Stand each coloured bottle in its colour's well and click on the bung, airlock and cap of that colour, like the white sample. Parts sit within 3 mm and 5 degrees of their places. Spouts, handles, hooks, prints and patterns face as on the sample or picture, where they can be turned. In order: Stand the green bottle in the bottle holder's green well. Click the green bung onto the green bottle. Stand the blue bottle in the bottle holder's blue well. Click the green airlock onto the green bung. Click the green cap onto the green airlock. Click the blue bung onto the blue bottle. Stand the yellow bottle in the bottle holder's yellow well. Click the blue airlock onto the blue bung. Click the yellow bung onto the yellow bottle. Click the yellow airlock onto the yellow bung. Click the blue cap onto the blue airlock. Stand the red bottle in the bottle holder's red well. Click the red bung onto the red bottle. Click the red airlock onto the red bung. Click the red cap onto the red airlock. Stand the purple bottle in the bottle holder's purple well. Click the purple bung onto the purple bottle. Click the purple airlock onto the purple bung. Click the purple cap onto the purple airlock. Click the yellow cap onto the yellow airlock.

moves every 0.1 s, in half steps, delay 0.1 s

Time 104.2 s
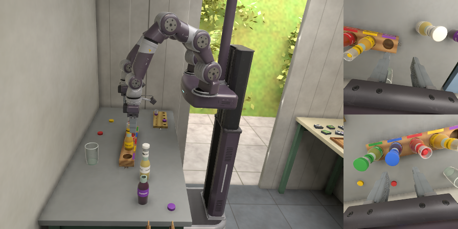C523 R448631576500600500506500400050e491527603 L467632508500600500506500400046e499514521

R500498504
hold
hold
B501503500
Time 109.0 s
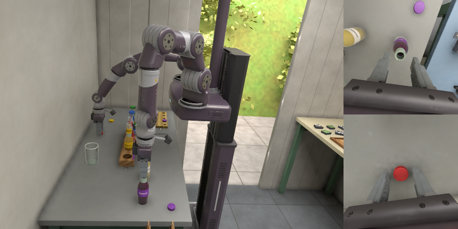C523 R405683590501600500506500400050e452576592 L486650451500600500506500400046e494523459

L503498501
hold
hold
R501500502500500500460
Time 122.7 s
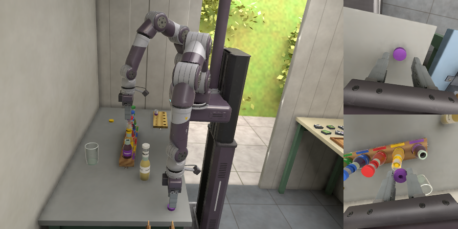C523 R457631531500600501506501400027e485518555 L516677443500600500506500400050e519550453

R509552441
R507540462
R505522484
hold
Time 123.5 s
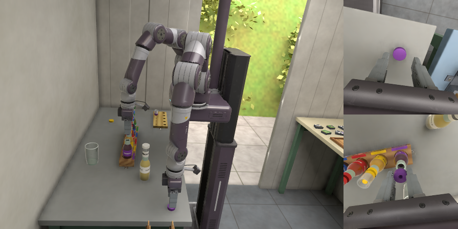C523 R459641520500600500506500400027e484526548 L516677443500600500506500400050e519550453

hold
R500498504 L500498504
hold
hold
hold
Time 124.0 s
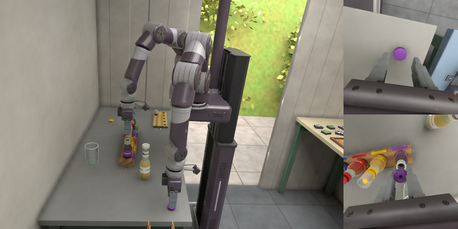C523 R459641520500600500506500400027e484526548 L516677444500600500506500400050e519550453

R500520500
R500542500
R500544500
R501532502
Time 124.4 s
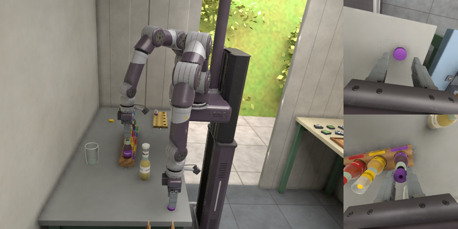C523 R459648519500600500506500400027e482532546 L516677444500600500506500400050e519550453

R504526503
R504526503
R502526504
R502534504
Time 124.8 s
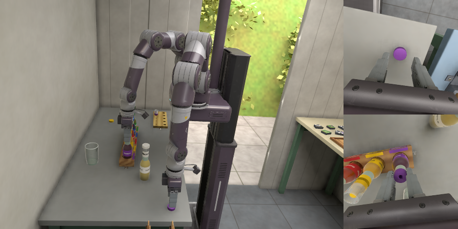C523 R459651519499600500506500400027e481535545 L516677444500600499506499400050e518550453

R502536504
R504532503
R502514504
R502498504
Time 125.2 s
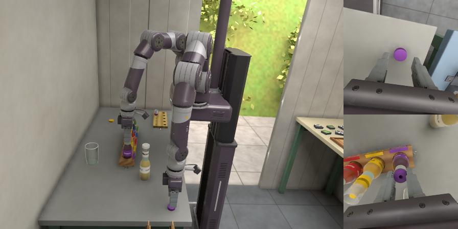C523 R459652519499600500506500400027e482535545 L516677444500600500506500400050e519550453

R502494504
hold
R504494503
hold
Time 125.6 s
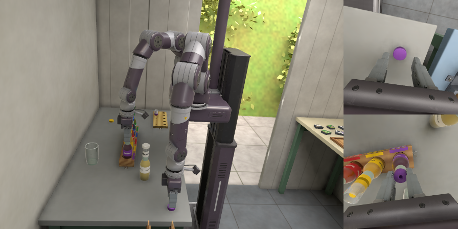C523 R459651519500600500506500400027e482534545 L516677444500600500506500400050e519550453

hold
R501498502500500500516
hold
hold
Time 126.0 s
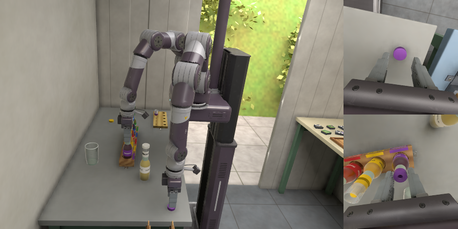C523 R459651519499600500506500400043e482534545 L516677443500600500506500400050e519550453

hold
R502498504
R502480504
R501454506
R502432521
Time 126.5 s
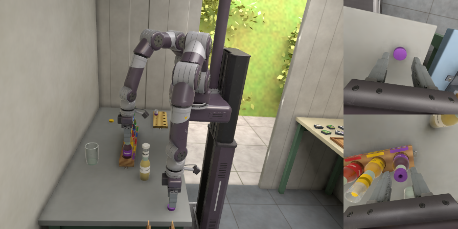C523 R459648520500600500506500400043e483530546 L516677444500600500506500400050e519550453

R502420542
R503432566
R505454586
R507476598501500497500
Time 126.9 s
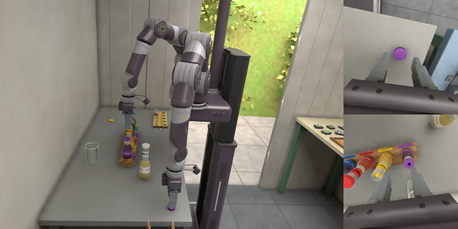C523 R459634530499600500506500400043e486517557 L516677444500600500506500400050e518550453

R506486605
R509494611
R510498612
R512500612
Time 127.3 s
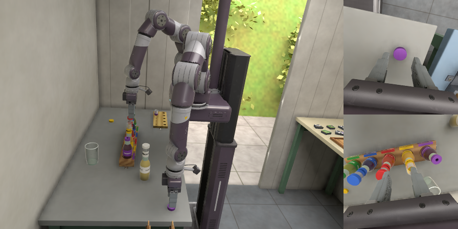C523 R460631552500600499506499400043e485511570 L516677444500600500506500400050e518550453

R512500612
R513500611
R516500611
R516500611500500500500
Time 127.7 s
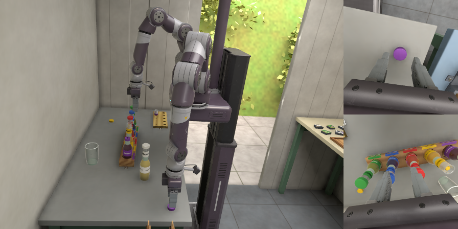C523 R463632576500600499506499400043e483509584 L516677444500600500506500400050e519550453

R518502611
R521510609
R522522606
R523534603
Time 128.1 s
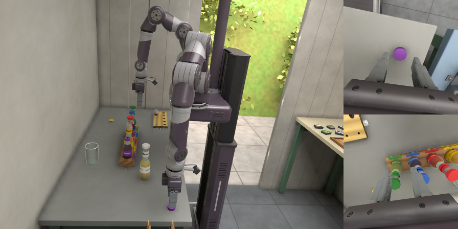C523 R466633599500600499506499400043e483509600 L516677444500600500506500400050e519550453

R524540601
R526544600
R526544600
R527544599
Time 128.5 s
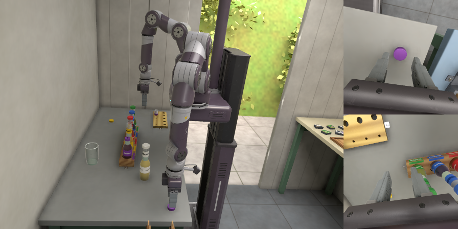C523 R471642620500600500506500400043e479518619 L516677444500600500506500400050e519550453

R526540597
R527540599
R527540599
R527540599500500500500
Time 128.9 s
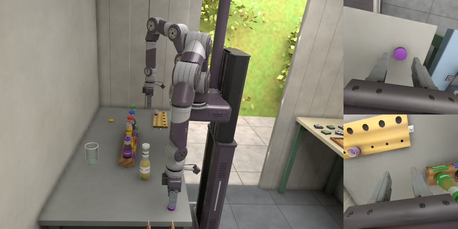C523 R478652640500600500506500400043e484527638 L516677444500600500506500400050e519550453

R528540600
R529542598
R528540596
R524532580
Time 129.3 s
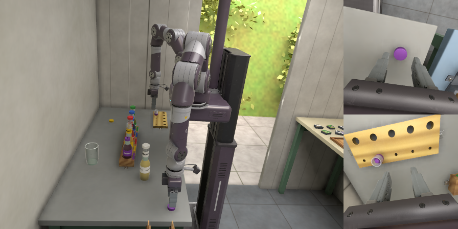C523 R484661660500600499507499400043e489536656 L516677444500600500506499400050e519550453

R517522561
R507512539
Re516510492
Re512504485
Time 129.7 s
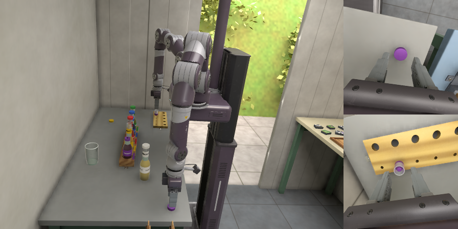C523 R488665671501600500506500400043e492540662 L516677444500600499506499400050e519550453

Re511502483
Re511504483
Re512504485
Re511504483
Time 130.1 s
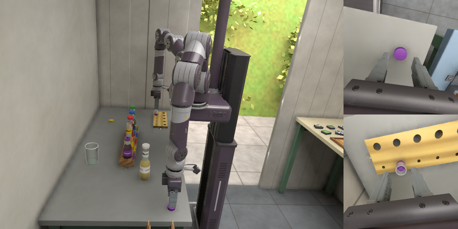C523 R487665671501600500506500400043e492540662 L516677444500600499506499400050e518550453

R501500497
Re510504485
Re509504484
R500498500
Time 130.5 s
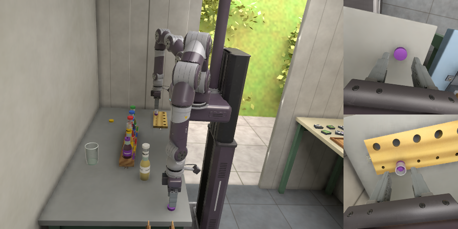C523 R487666671501600500506500400043e492540662 L516677444500600499506499400050e518550453

Re510502485
hold
hold
R500526500
R500552500
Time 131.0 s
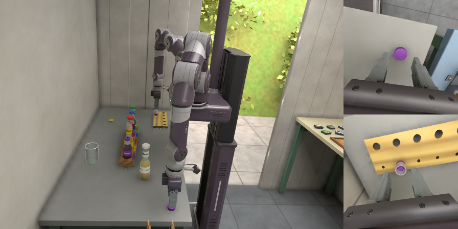C523 R487666671500600500506500400043e491542662 L516677444500600499506499400050e518550453

R500550500
R500532500502500499500
R502516499
hold
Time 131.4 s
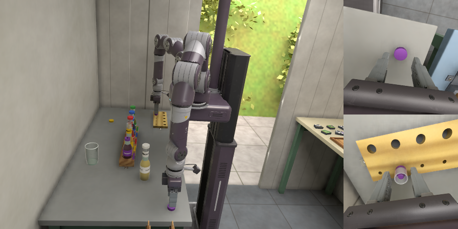C523 R487676671501600499506499400043e491550663 L516677444500600499506499400050e518550453

hold
hold
hold
hold
R500498500500500500460
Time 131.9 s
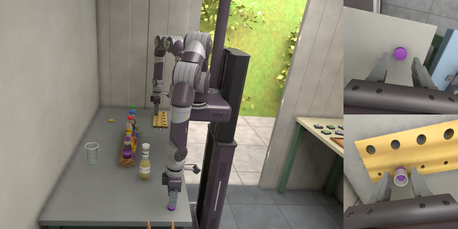C523 R487676671501600500506500400043e491550663 L516677444500600499506499400050e518550453

R500498500500500500460
R502498499500500500460
R502500499500500500490
R500492500500500500490
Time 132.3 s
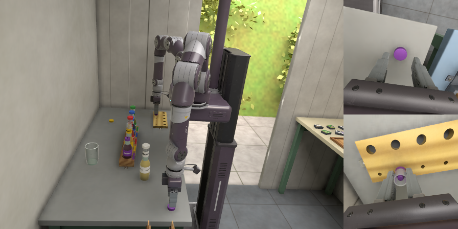C523 R487676671501600500506500400025e491550663 L516677444500600499506499400050e518550453

R500476500500500500490
R501466497
R500462496
R488454486
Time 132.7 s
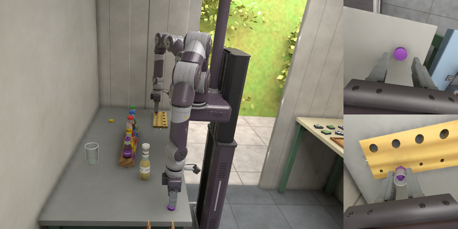C523 R487669671501600500506500400025e492544662 L516677444500600499506499400050e518550453

R473446471498500501500
R454448452
R438454433
R432458423
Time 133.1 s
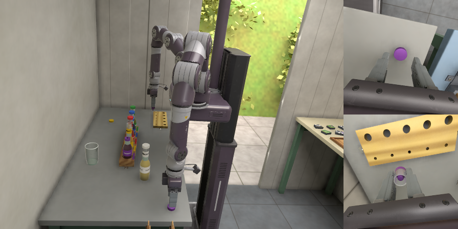C523 R478659661500600500506500400025e484533653 L516677444500600499506499400050e519550453

R432456423
R431454426
R430454424
R434454422500500500500
